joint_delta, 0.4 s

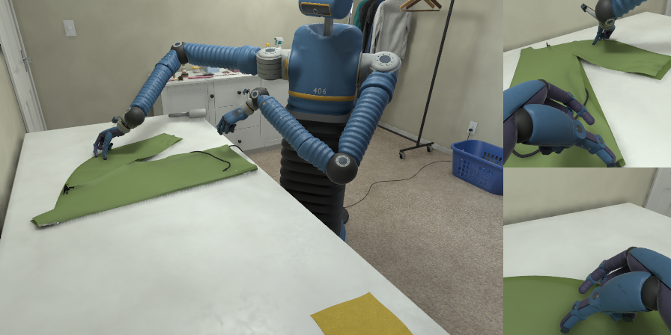R joints 80 103 -103 105 27 -52 148, 499 -904 17, 61 -8 -79, -16 -99 -2, 23, tips 15 14 144, 16 68 143, 6 34 78, -9 32 70. L joints 60 -7 -87 124 29 -82 92, 229 -399 102, -32 -39 -86, -78 63 0, 26, tips 16 -12 144, 15 -71 142, 6 -34 81, -9 -31 70. Torso joints 331. Camera 1633 191 682, -85 -28 -45, -32 95 1

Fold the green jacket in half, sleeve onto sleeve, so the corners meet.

R499498498498498501502478t500509500i500494499m500500502r500500500 L500500500499500500500501t499501499i500500500m500500500r500500500
